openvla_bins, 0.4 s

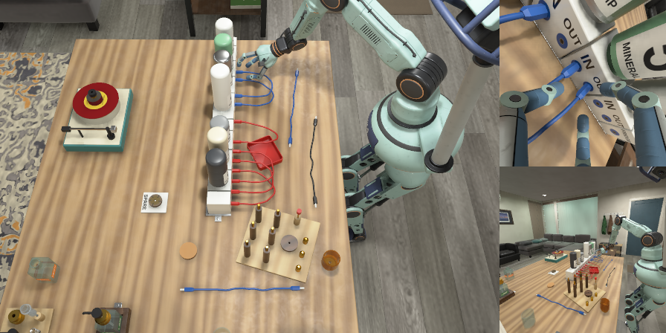R -15 -402 1853, -75 34 56, -35 -93 10, 55, tips 0 -37 146, 30 17 147, -30 18 147. Base. Camera 1469, 0 -50 -87

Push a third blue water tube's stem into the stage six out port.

163 124 92 130 104 75 94 128 131 128 128 128 128 128 128 128 128 128 128
